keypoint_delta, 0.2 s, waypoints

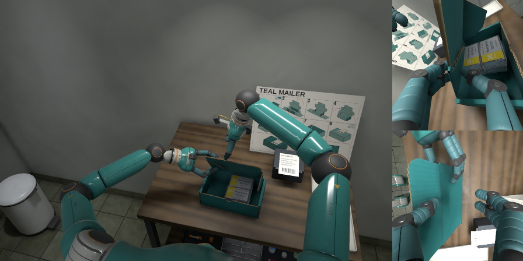R 75 753 771, -21 97 16, 27 -10 96, 60, tips 0 -39 146, 12 38 147, -12 38 146. L 26 851 777, 91 41 6, -20 57 -80, 6, tips 0 12 145, 12 -11 146, -12 -10 146. Base. Camera 1791, -4 65 76, 100 6 0

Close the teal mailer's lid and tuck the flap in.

R495498497499500496504500504t500500500i500500500m500500500 L500500500500499503499504496t500499500i500501500m500501500 B500500500
